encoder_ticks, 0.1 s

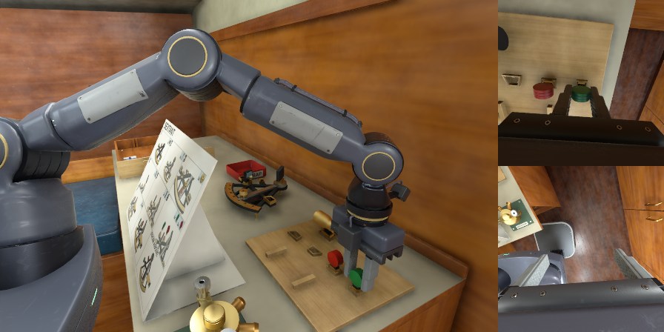R joints 12 -12 5 94 -19 95 -10, 300 -354 395, 0 0 -100, 0 -100 0, 110. L joints -16 72 0 52 -22 64 42, 622 32 44, 0 0 -100, 26 -97 0, 29. Torso joints 583. Base. Camera 365 -324 406, 17 92 -34, 98 -19 -3
2185,1911,2103,3114,1832,3133,1938,110,1871,2862,2052,2634,1799,2780,2521,29,583,0,0,2048

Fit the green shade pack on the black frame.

2185,1911,2103,3114,1832,3133,1938,110,1870,2858,2052,2634,1799,2784,2521,0,583,0,0,2048
